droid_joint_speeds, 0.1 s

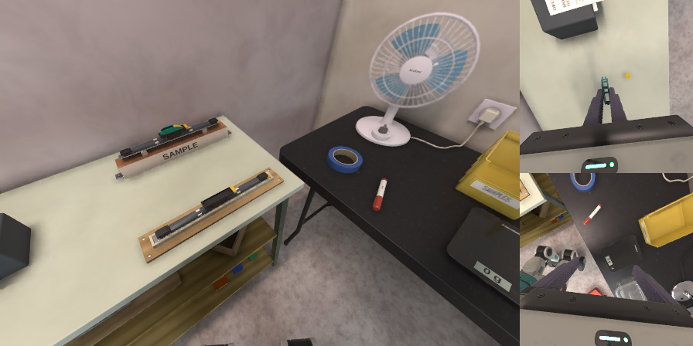R joints 140 -11 99 89 41 93 105, 341 -486 300, 0 0 -100, 0 -100 0, 128. L joints 82 114 -76 80 92 -96 -94, 180 714 91, 1 0 -100, -87 -49 0, 15. Torso joints 249. Base. Camera 150 -4 439, 69 -4 -72, -5 -100 0

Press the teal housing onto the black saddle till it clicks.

[-0.01, -0.01, 0.00, 0.02, 0.00, -0.01, 0.00, 0.00, 0.20, 0.05, 0.10, 0.86, 0.08, -0.25, 0.82, 1.00, 0.005, 0.000, 0.000, 0.00]
